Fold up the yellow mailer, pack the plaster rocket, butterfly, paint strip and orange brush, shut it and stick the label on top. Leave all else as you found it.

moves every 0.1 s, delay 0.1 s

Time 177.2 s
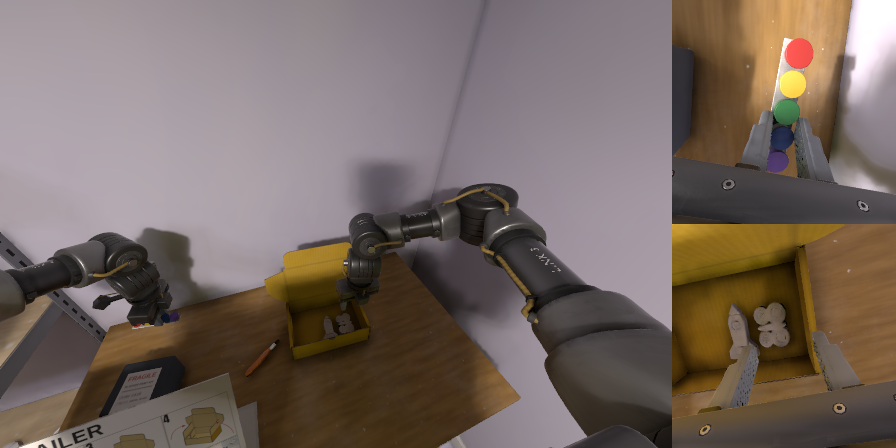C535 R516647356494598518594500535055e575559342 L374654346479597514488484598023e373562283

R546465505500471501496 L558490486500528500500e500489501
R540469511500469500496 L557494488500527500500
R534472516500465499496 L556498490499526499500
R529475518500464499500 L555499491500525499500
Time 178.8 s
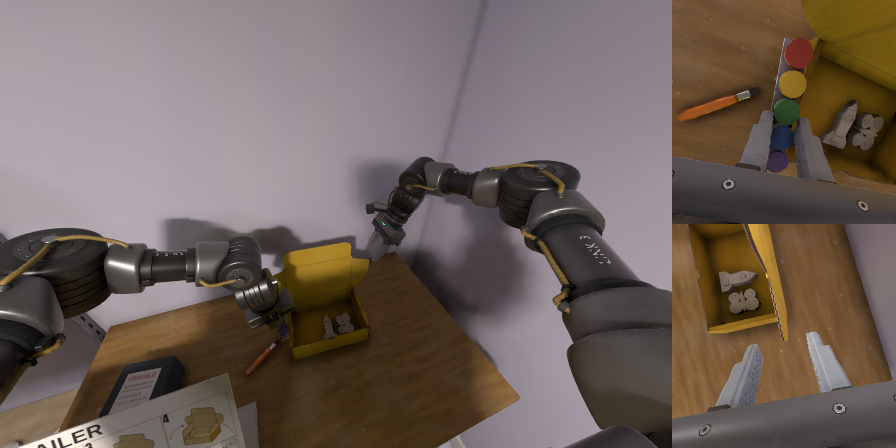C535 R529625385458590488474500596045e590547339 L465650343508597524591483538023e405559304

L549506516501512500500e547503511
L538517513501509500500
L523529508501505500500
L510537502
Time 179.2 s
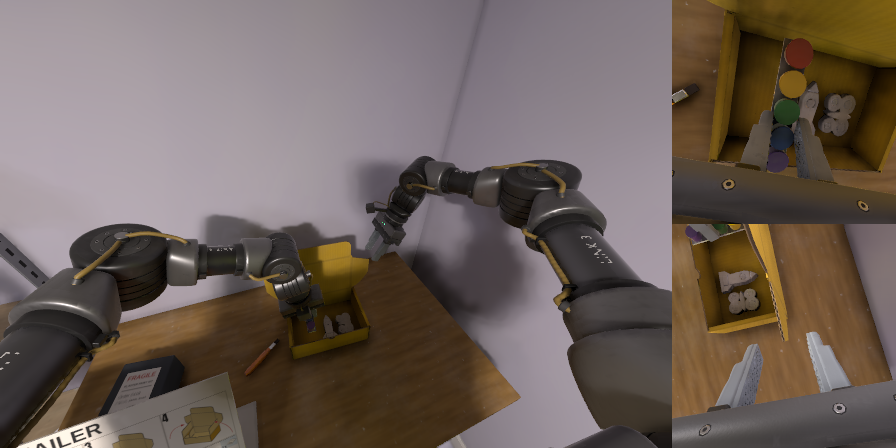C535 R529624385458590488474500597045e590547339 L482654349511597522596484524023e423560308

L502538499
L498534498
L499530499
L500522499
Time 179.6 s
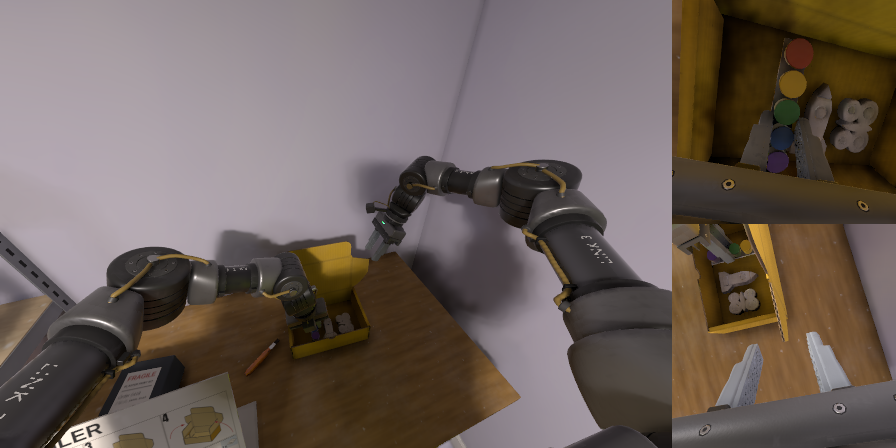C535 R529624385458590488474500597045e590547339 L484669350512597523596483523023e428571308

L500516499
L500508499
L500503499500500500510
hold
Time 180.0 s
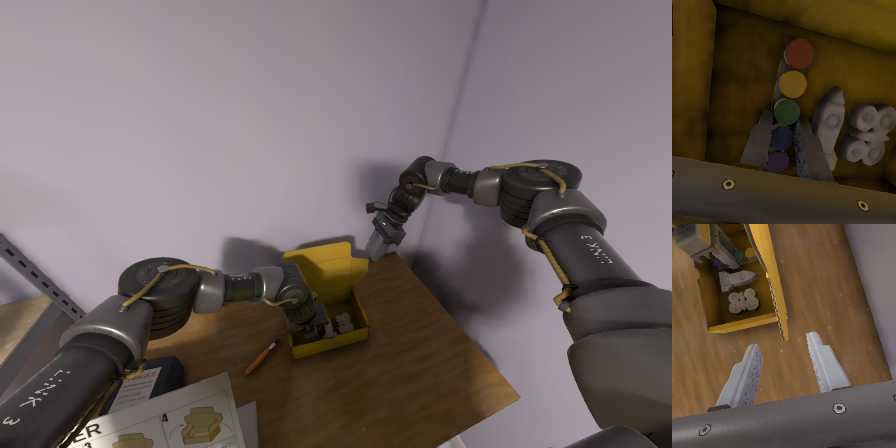C535 R529624385458590488474500597045e590547339 L484674350512597523596483523023e429577307

hold
hold
hold
hold
L499488499
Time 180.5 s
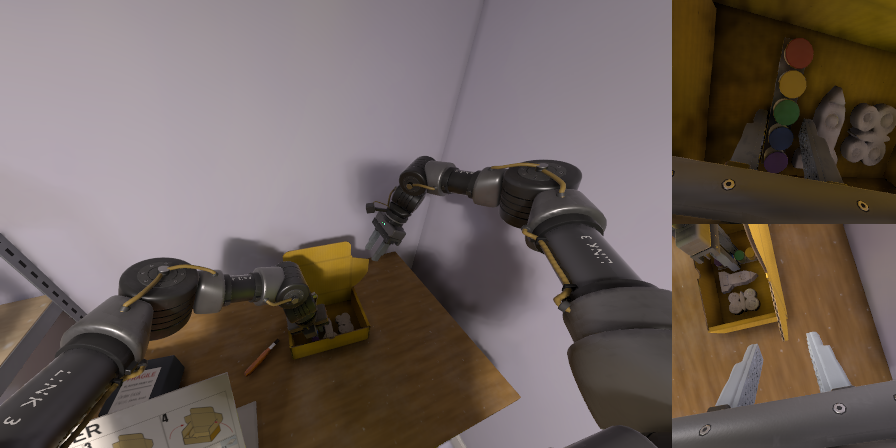C535 R529624385458590488474500597045e590547339 L484674349512597523596483523033e429577307

L500478499
L500471500
L501471498
L500466499
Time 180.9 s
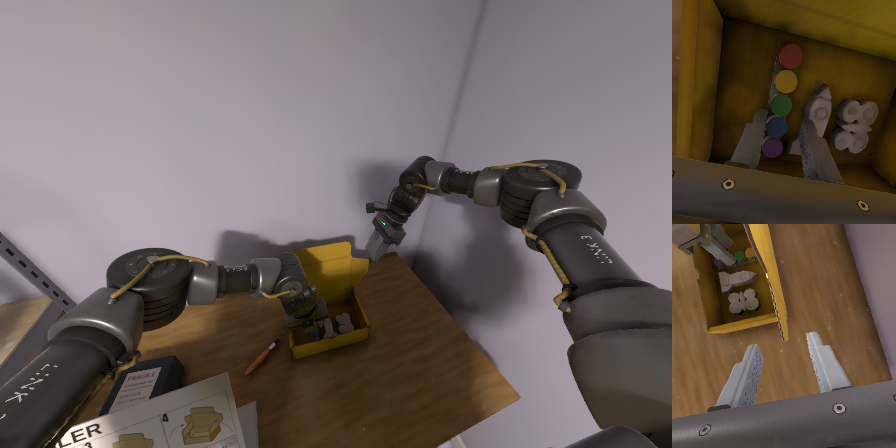C535 R529624385458590488474500597045e590547339 L484666350511597523596483523033e428572308

L497462497500502500503
L486466491500509502500e481471499
L473476483500516504506e471474496
L462488476500523505500e462480493
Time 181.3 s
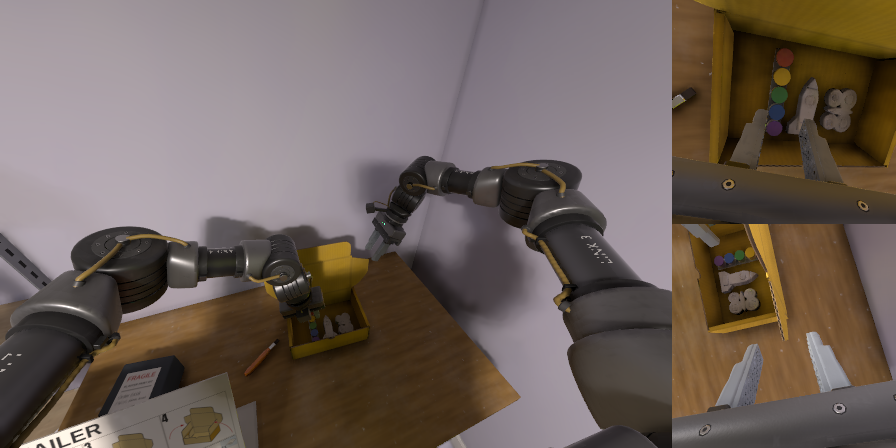C535 R529624385457590488474500597045e590547339 L480652347512597522598485515039e423562308

L457496473501526505504e459485490
L455500472501527506500
L455500472500527506504
L455499473500528506500
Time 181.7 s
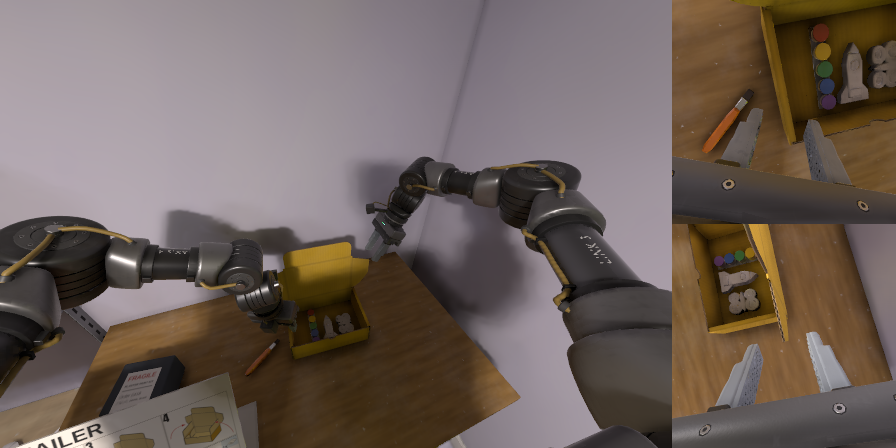C535 R529624385458590488474500597045e590547339 L463651337511597519598493480047e407555304

L457502473500527506500
L466513479501520505500
L479523486500513503500
L490519493
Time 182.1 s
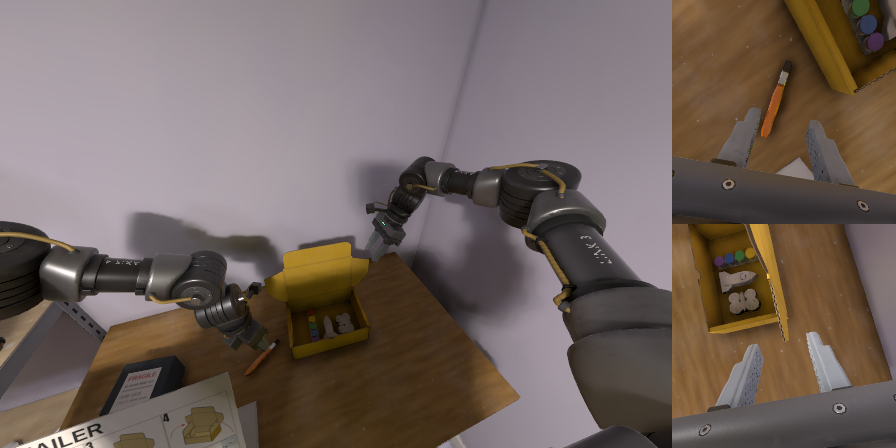C535 R529624385458590488474500597045e590547339 L448654328510598517586500449047e392552298

L497508498500502500500
hold
hold
hold
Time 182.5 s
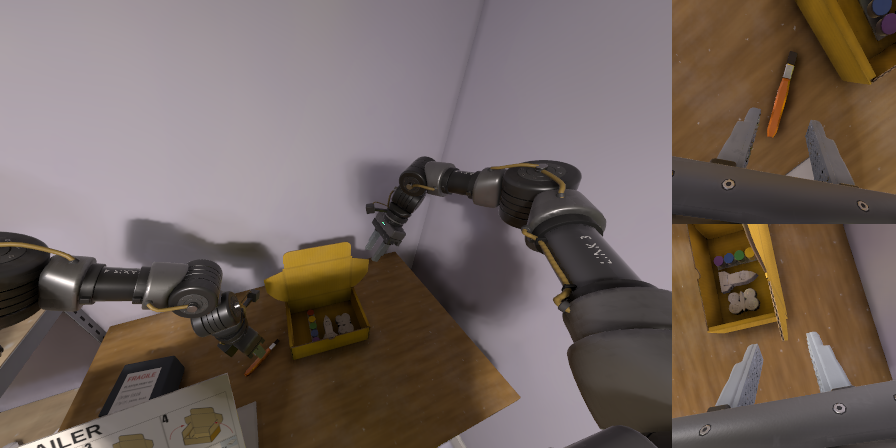C535 R529625385458590488474500597045e590547339 L446657327511598516584500446047e390556297

L499517500500502500500
L497534501500503500496e504522502
L497542501500503500500e506529502
L498536501500502500495
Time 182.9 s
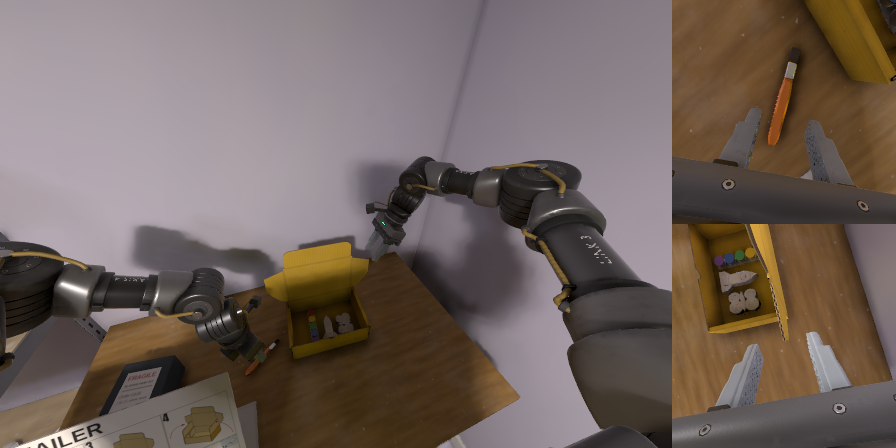C535 R529624385458590488474500597045e590547339 L445666327511598516583500444043e391560298

L500527499
L500518498
L500509499
L500503499
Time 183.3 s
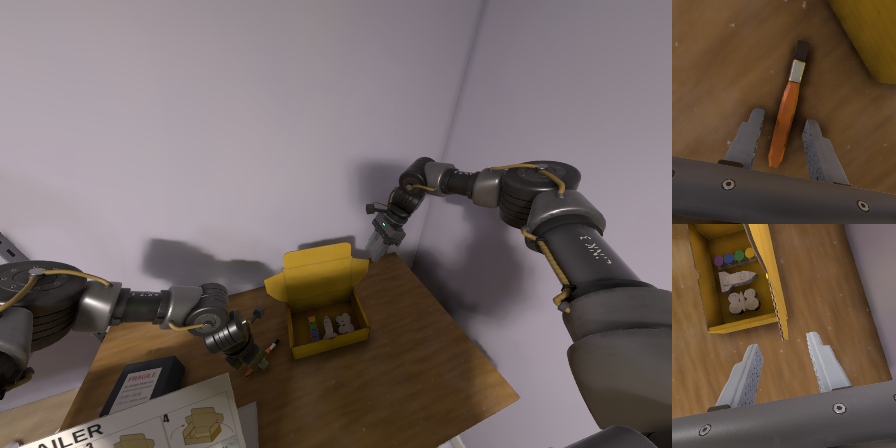C535 R529625385458590488474500597045e590547339 L445676328511598515582500443040e392569298

hold
L500500499500500500496
L500500499
hold
L500500499500500500496
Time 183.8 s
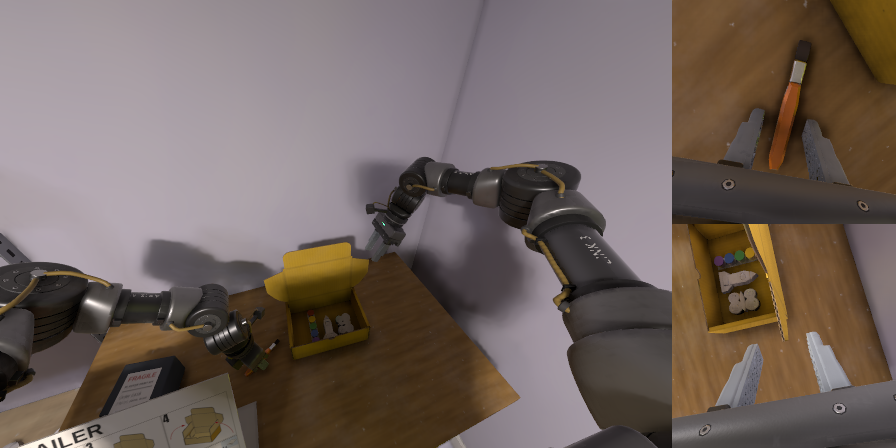C535 R529625385458590488474500597045e590547339 L445676328511598515582500443037e392570297

L500500499
L500500499501500500496
hold
L500500499500500501496
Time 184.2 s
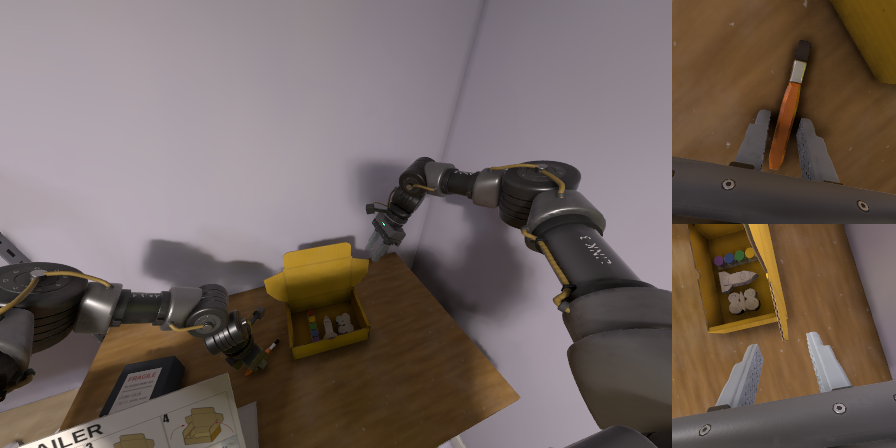C535 R529625385458590488474500597045e590547339 L445676328511598516582500443029e392570297

hold
L501500499500500500496
hold
L500500499500500500496
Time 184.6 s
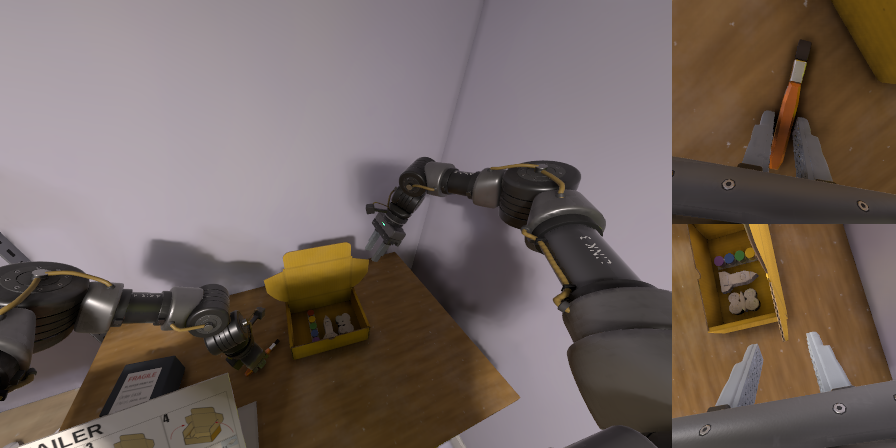C535 R529625385458590488474500597045e590547339 L445677328511598516582500443021e393570298

hold
L500500499500500500496
hold
L500500499500500500496
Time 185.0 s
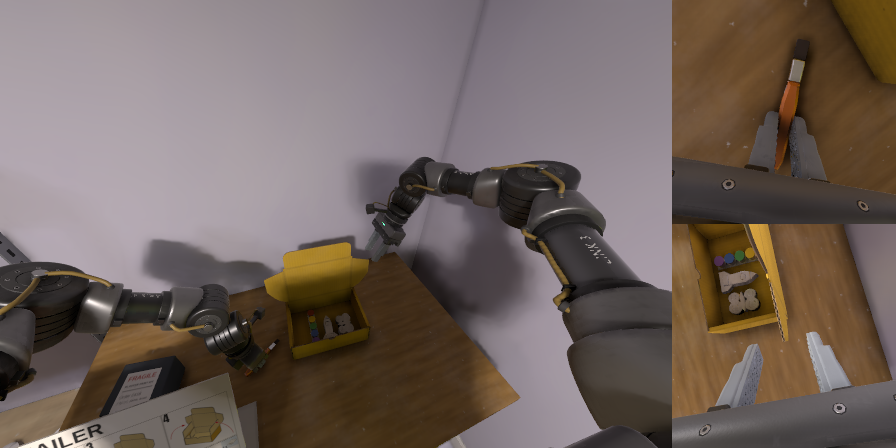C535 R529625385458590488474500597045e590547339 L445677328511598516582500443014e393570298

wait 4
L500498499
L500492499
L501483499
L501472499
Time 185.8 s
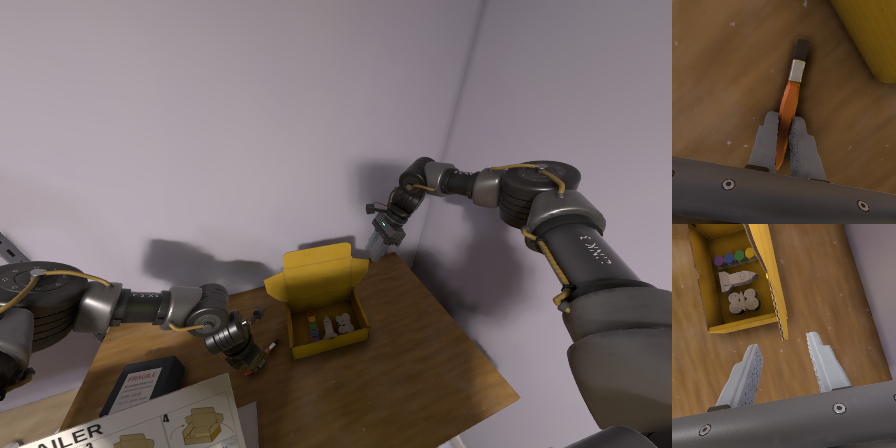C535 R529625385458590488474500597045e590547339 L445675328511598515582500443014e392569297

L501464499
L500459499
L500460499
L500472499
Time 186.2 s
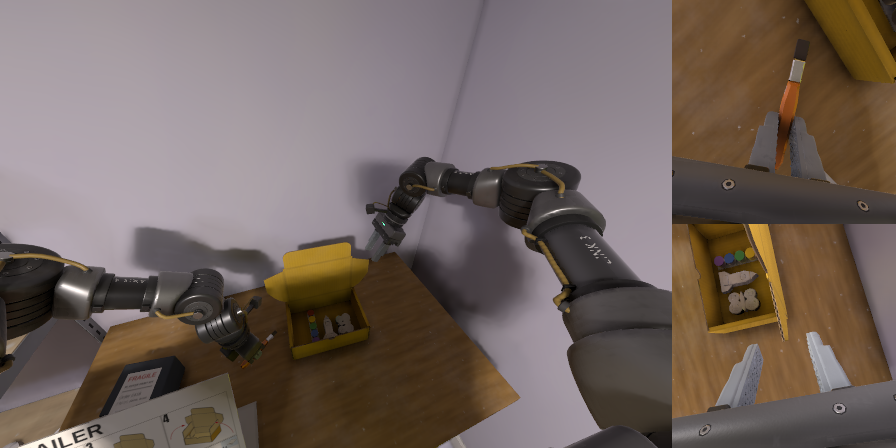C535 R529625385458590488474500597045e590547339 L445660328511598516582500443014e390556297

hold
hold
hold
hold
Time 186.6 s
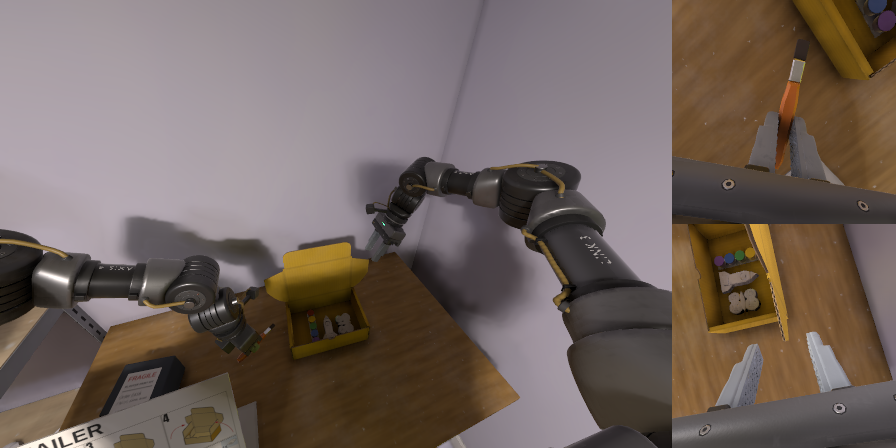C535 R529625385458590488474500597045e590547339 L445655328511598515582500443014e389554297

hold
hold
L500500500
hold
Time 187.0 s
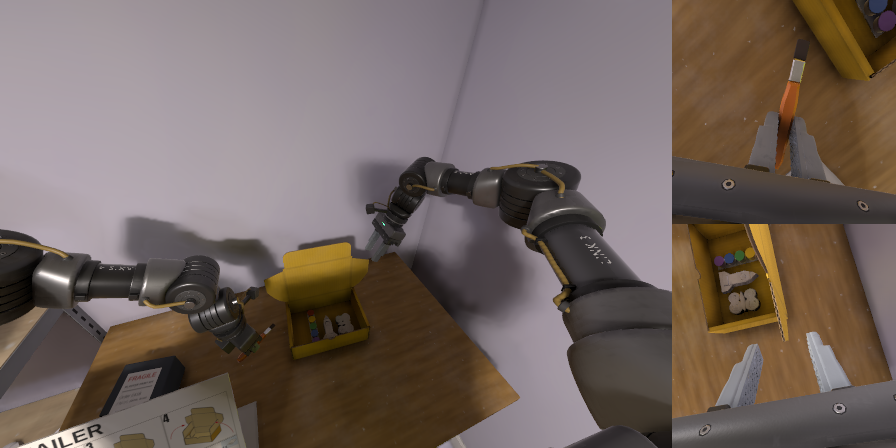C535 R529625385458590488474500597045e590547339 L445655328511598515582500443014e389554297

hold
hold
L510492505500492500500e512492506
L521485512500483500500
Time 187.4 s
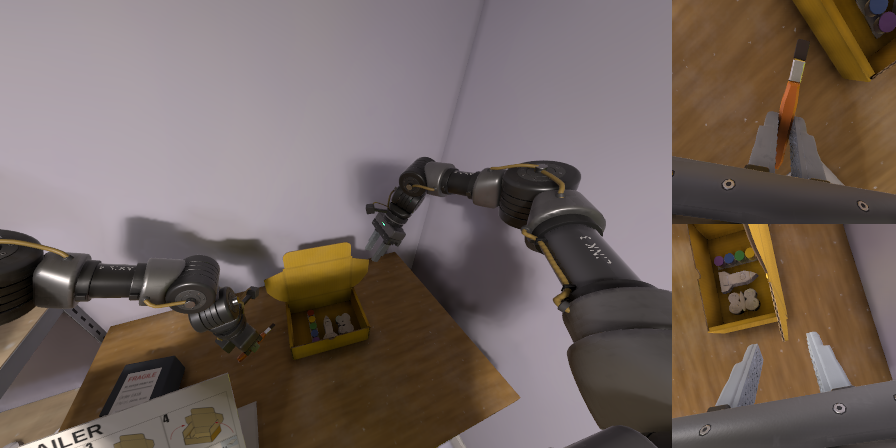C535 R529625385458590488474500597045e590547339 L445655328511598515583500444014e389554297

L532487519500475500500
L538494523500470501500
L541499525501467501500
R500500499 L540500525501466500500
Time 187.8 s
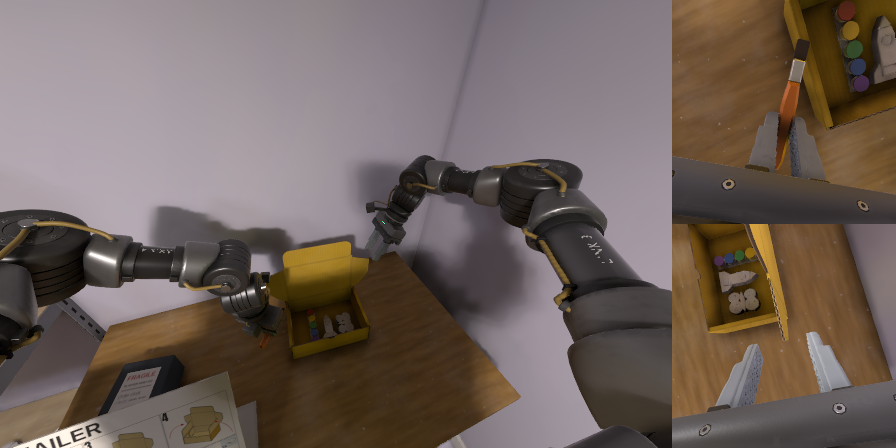C535 R529624385458590488474500597045e590546339 L458650336504598518597500477014e403551303

L538503523501466500500
L534507520501468500500
L525519513501478500500
L515530508501490500500
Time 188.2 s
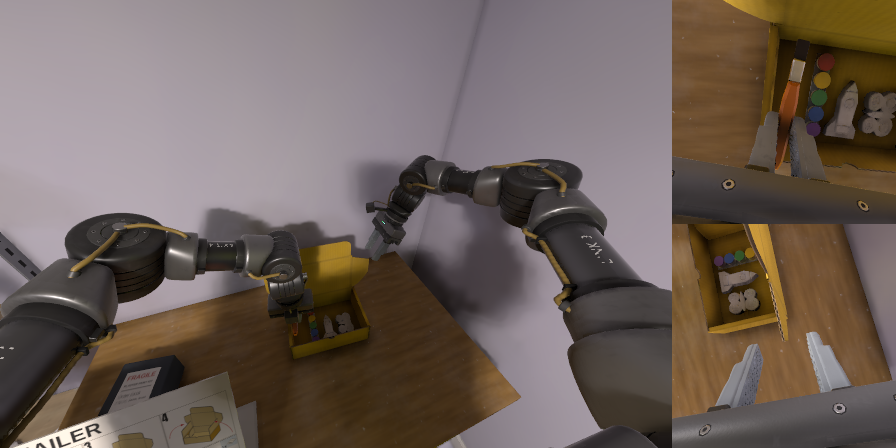C535 R529624385458590488474500597045e590546339 L473652346496598518598500522014e424556309

L505537503
L500536500500500500500
L499533498
L499528498
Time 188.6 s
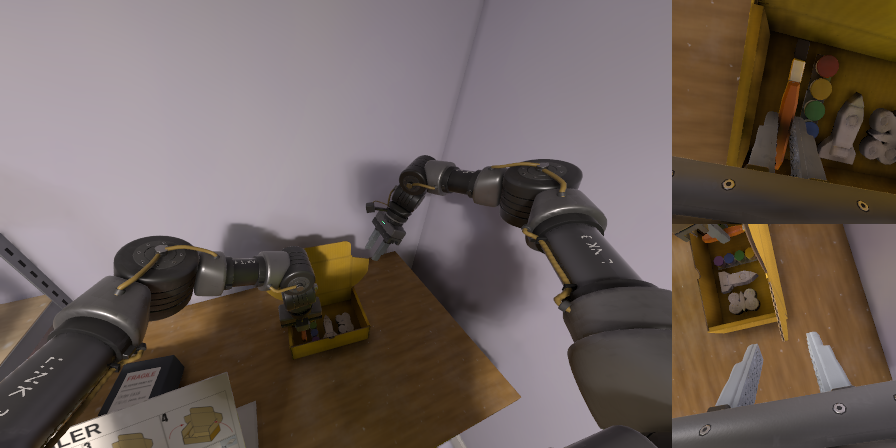C535 R529624385458590488474500597045e590546339 L475666347495598518596500526014e432567309

L500521499
L500515499
L500508499
L500503499501500500510
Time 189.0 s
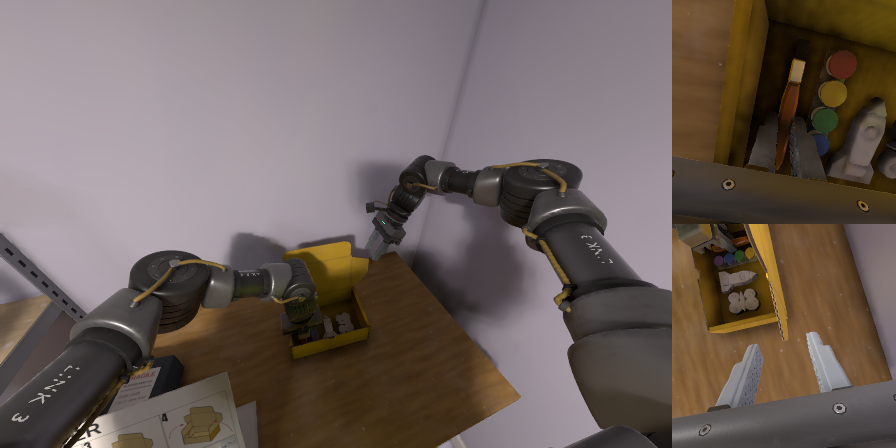C535 R529624385458590488474500597045e590546339 L475674347495598518596501526014e433574308

L500500499501500500509
hold
hold
hold
hold
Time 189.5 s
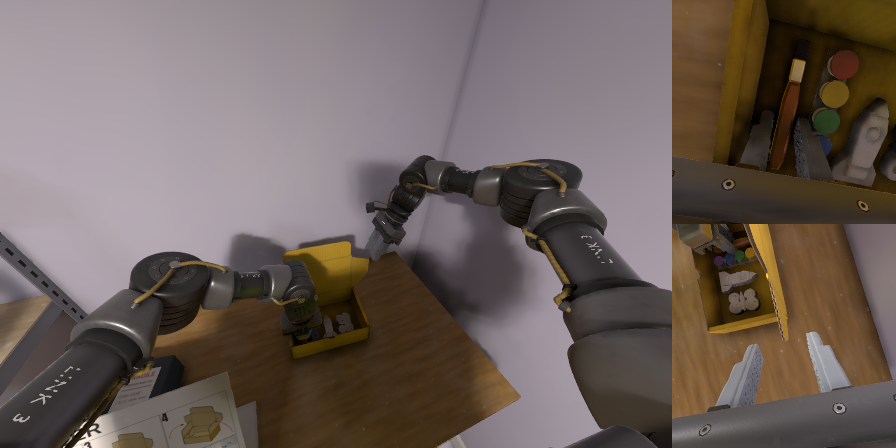C535 R529624385458590488474500597045e590546339 L475675347495598519596500526023e434574308

L500484499e500486502
L500467499
L500456499
L497456495499501500505
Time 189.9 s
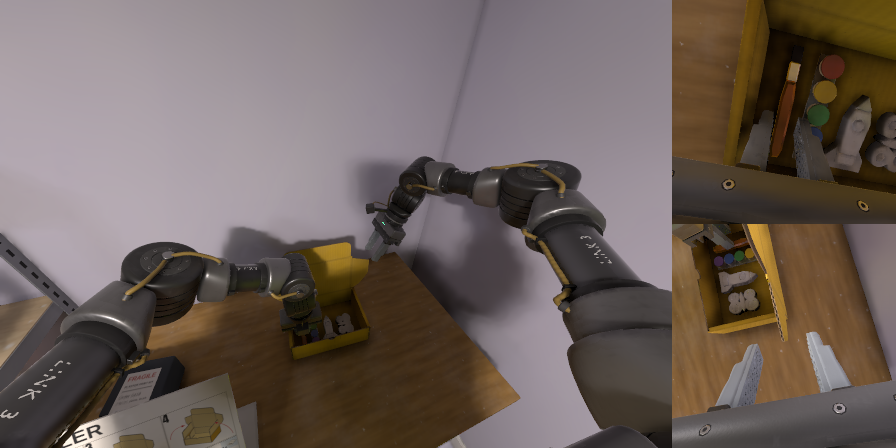C535 R529625385458590488474500597045e590547339 L475667347495598519596500526023e433570308

L490453492499505500500
L483454489500510500516
L474459486500517500500
L467463484499523500507
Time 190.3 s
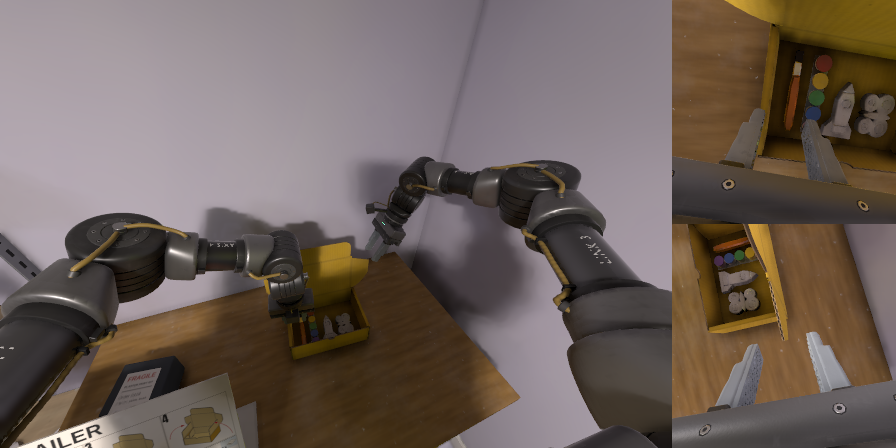C535 R529625385457590488474500597045e590547339 L470649344497598519599500517039e424556308

L463467485499527500500
L464469488500529500500e454471482
L466471493500531500500e457473480
L468473498499533500500e463477480
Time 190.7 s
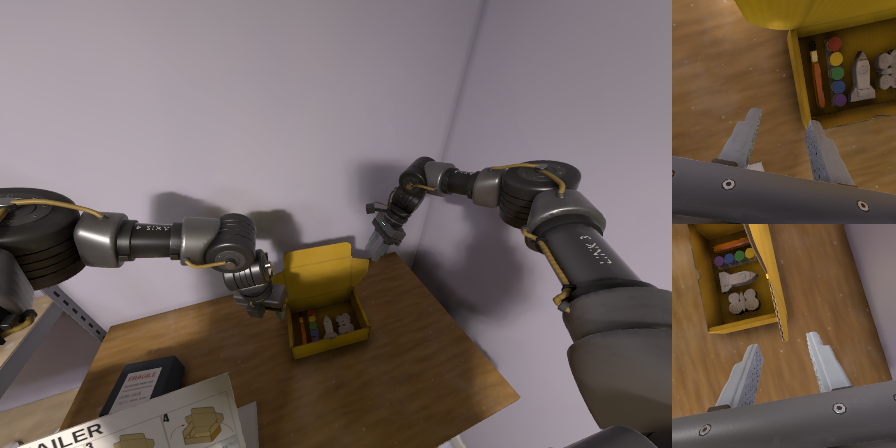C535 R529625385458590488474500597045e590547339 L456635339504598519598500479046e406543303

L471477503499533500500e470483482
L475480509500534499500e476486484
L485485518503533496500
L493488528506532492500
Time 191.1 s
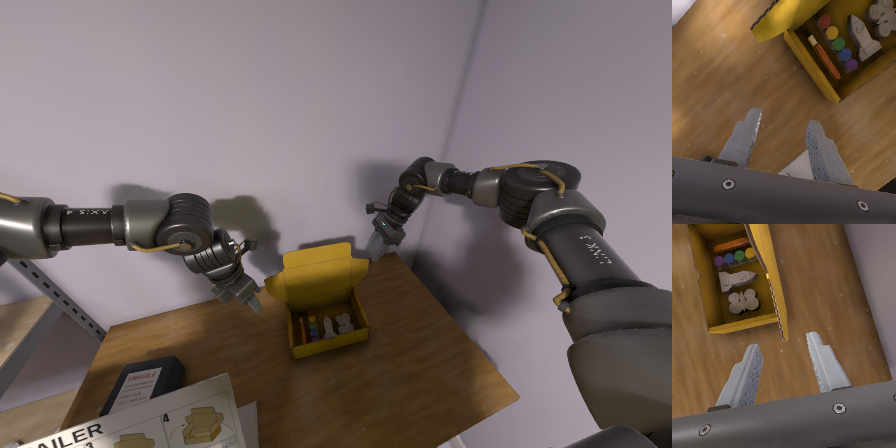C535 R529624385458590488474500597045e590547339 L445625343515598515574499433046e391535294

L501493535507531489500
L504496539507531489500
L506501538507529489500
L506505532507525491500
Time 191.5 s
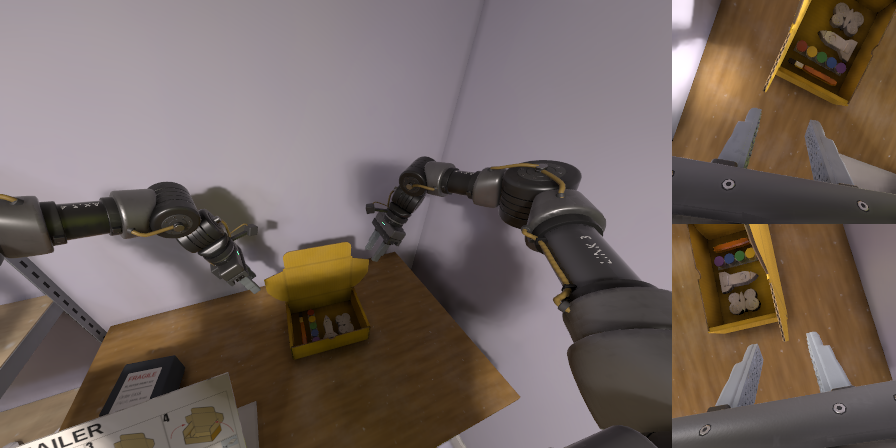C535 R529624385458590488474500597045e590547339 L445623356533593514544498410046e390537294

L504506519505515494500
L502502506503506498500
hold
hold
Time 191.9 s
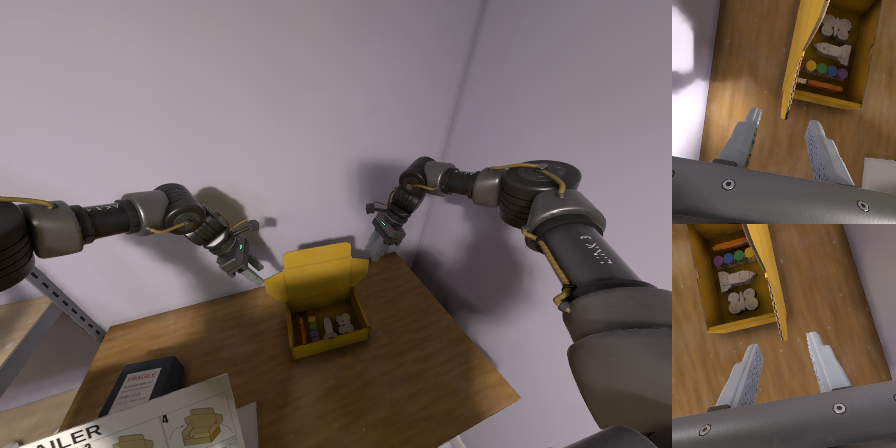C535 R529625385458590488474500597045e590547339 L446625363542590512526500403046e393542297

hold
hold
R495511498500500500493 L506511501500500500493
R489522497500500500487 L511522502500500500487
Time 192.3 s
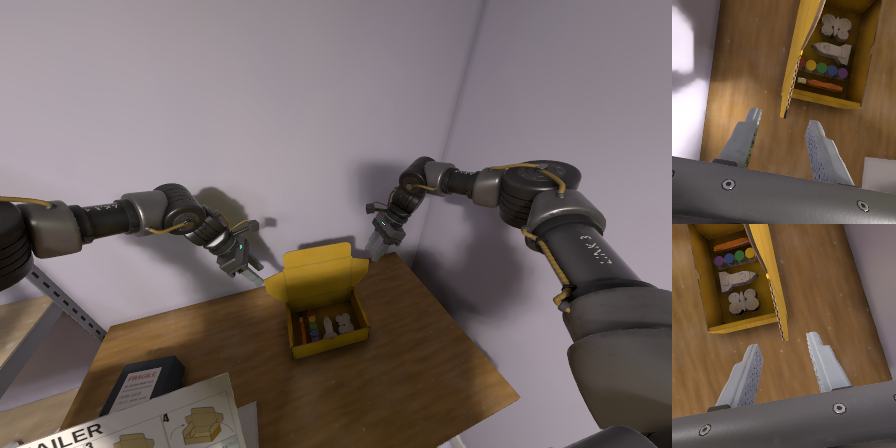C535 R529625385458590488474500597045e590547339 L446625363542590512526501404046e393541297

R486529496500499500500 L513529502
R487526497 L511526503500499500500
R492517497 L508517501
hold
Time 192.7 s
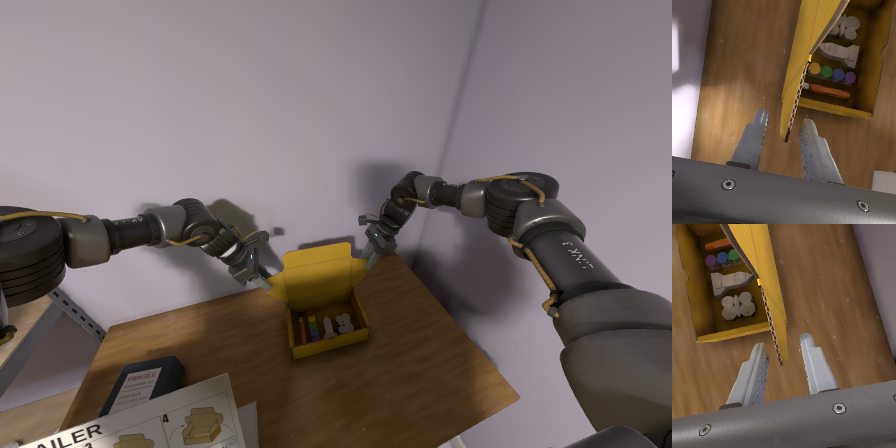C535 R524635384458590488473500596032e587553340 L451635364542590512527500404033e397548300

hold
R501498498500500500468 L500499498500500500468
hold
hold
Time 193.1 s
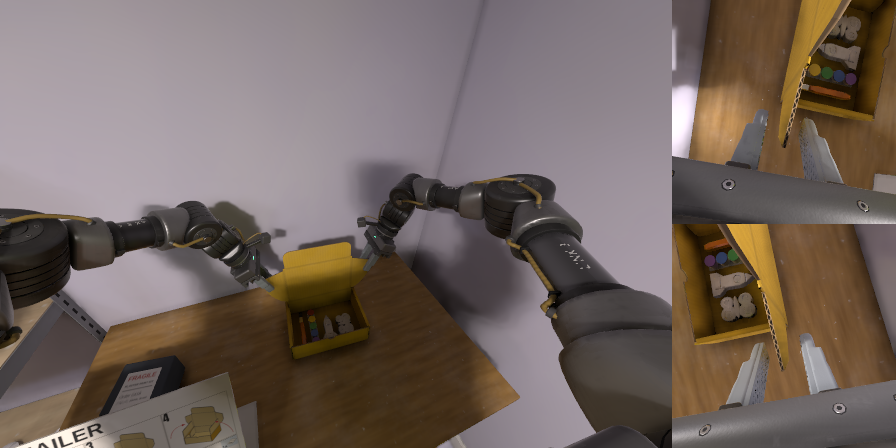C535 R523636384458590488473500596032e586554341 L452636365542590512527500404033e398549301

hold
hold
hold
hold
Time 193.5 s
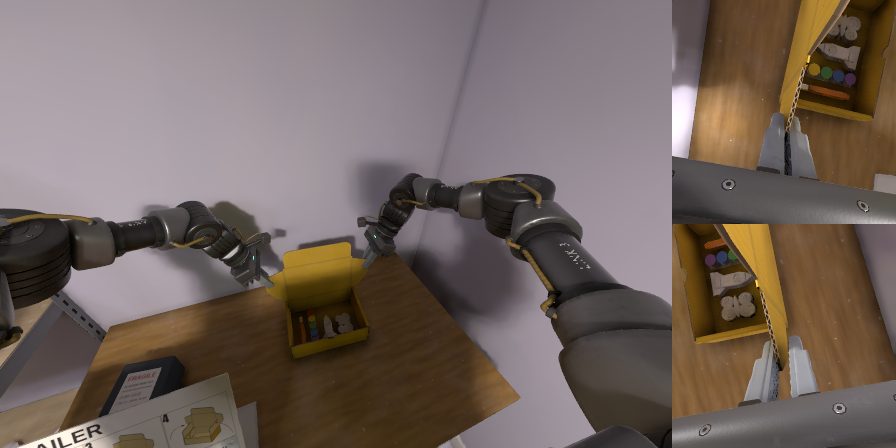C535 R523636384458590488473501596004e586554341 L452636364542590512527500404003e398549301

R500500499
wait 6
L500499499
hold
hold
R501500494501513500505 L502499494500487500505
R501500489501526500500 L504499490500475500500
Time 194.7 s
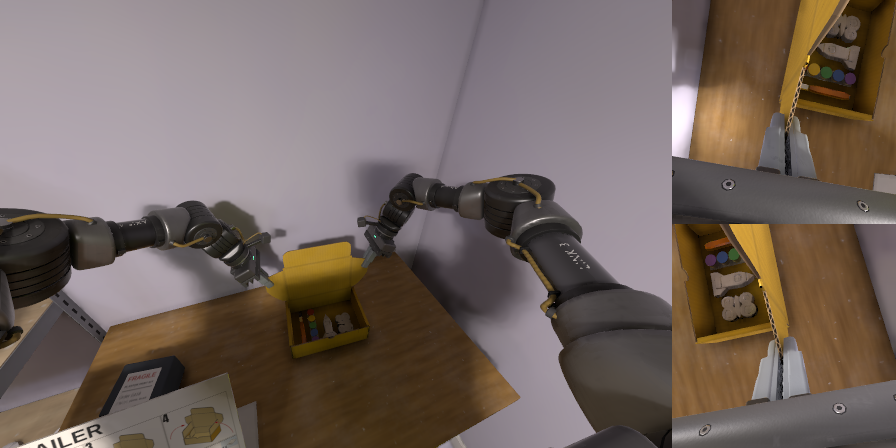C535 R523636384458590488474501597002e586554340 L452636364542590512528500404002e398549301

R501500486500533500500e537510489 L507499487500468500500
R500500486500533501500e528507490 L508499488500468500500
R498500487500532500500e519506493 L509500490500467499500
R496501488500532500500 L509500492500467499500
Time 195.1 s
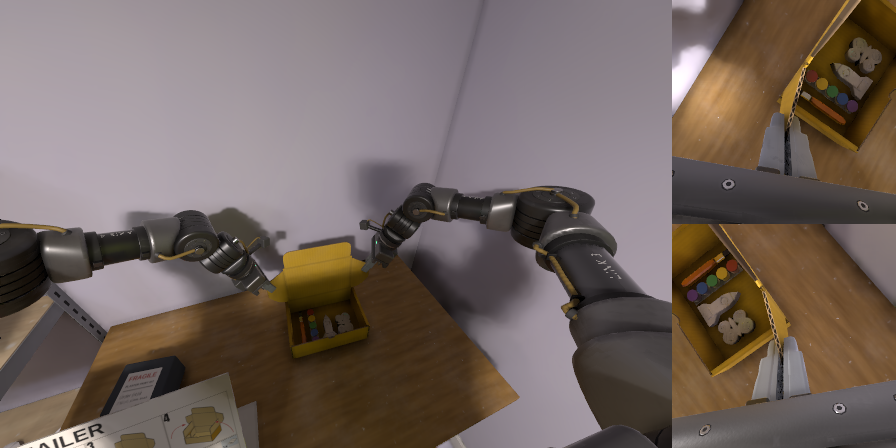C535 R523637380457590508518499598002e599558336 L454637360532590529566501425003e391552298

R495502488499533500500 L510501492500467499500e512502506
R494500488500533501500 L511499494500468500500
R494501488500532500500 L512500494500468500500
R492500489500532500500 L513500495500467500500
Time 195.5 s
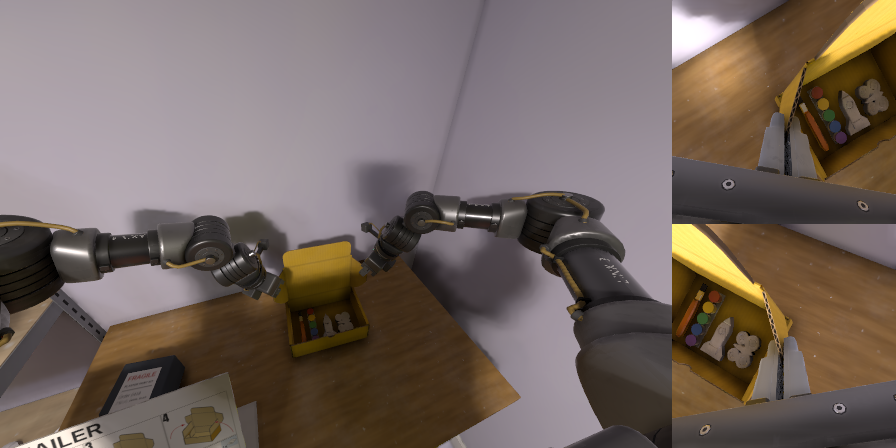C535 R522635375465590527560500580003e603559335 L458635358517590541593500462003e395551299

R491500491499532500500 L512500497500467500500
R489500493500532500500e464495513 L512500498500468500500
R489501494500532500500e457491514 L512500500499468500500e546498513
R490501493500530500500e454484512 L512501499500470500500e549492511
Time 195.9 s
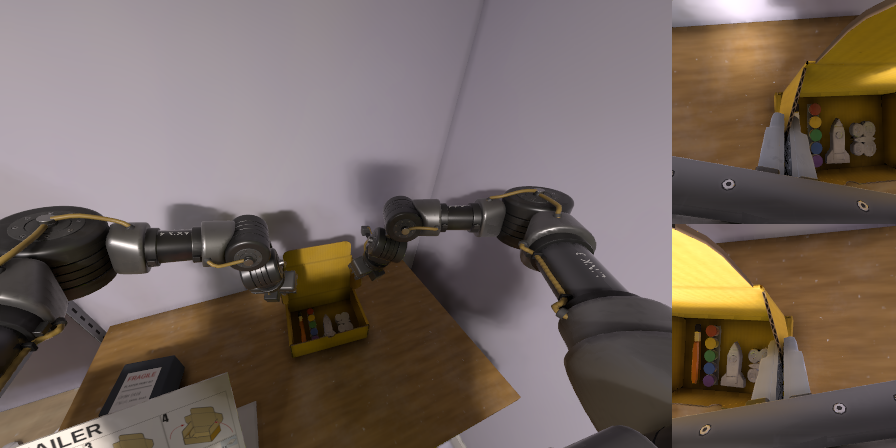C535 R518635372480590539589500545003e593559338 L462635357497590544600500507003e410551305

R496505487501519500500e469489507 L510505491501481500500e536487506
R503511480502508500500e485494503 L509510481502492501500e523491503
R507517476501501500500e496500501 L507515477502499501500e512501502
R507520477501500500500e497505501 L506518477502500501500e508510502
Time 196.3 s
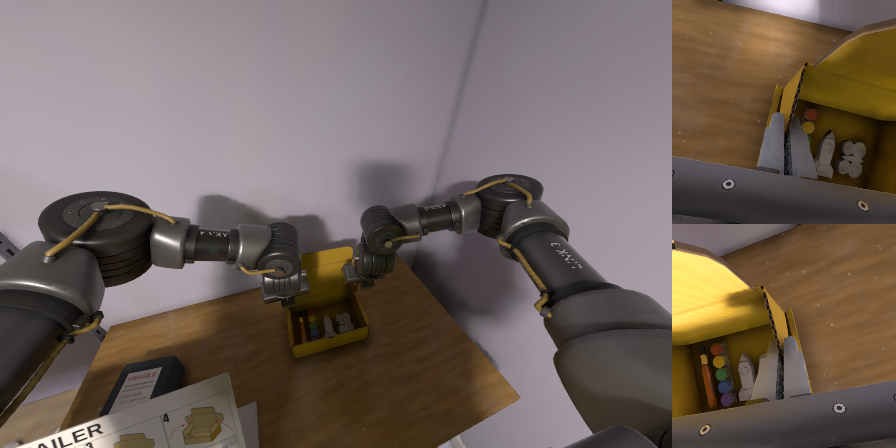C535 R517638367488588546597501523003e581554342 L466638353486588545595499530003e424547308

R507523480501500500500 L505521480501500501500e507514502
R506526482501500499500 L505524482501500501500e508518502
R506528484501500499500 L504526485501500501500e510520503
R505527487 L503526488500500502500e510519501
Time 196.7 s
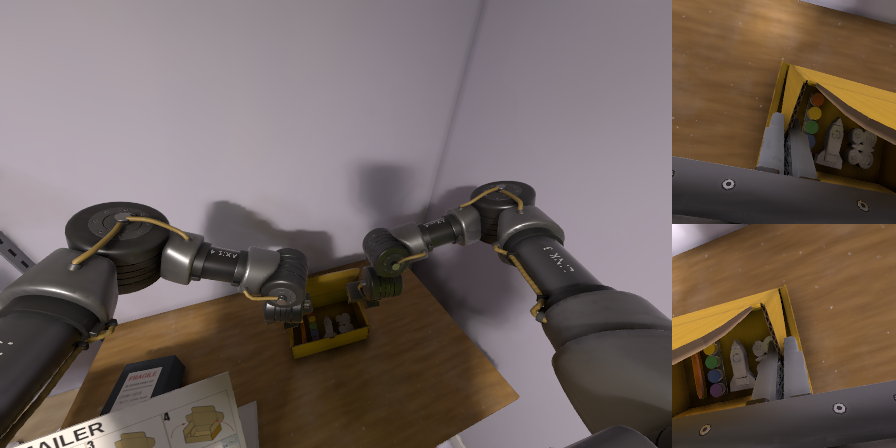C535 R519646359486586550597502524003e581560343 L468646345486586550595498530003e428553310

R503519493500500499500 L501519494
R502511498499501498500
L500504500
hold
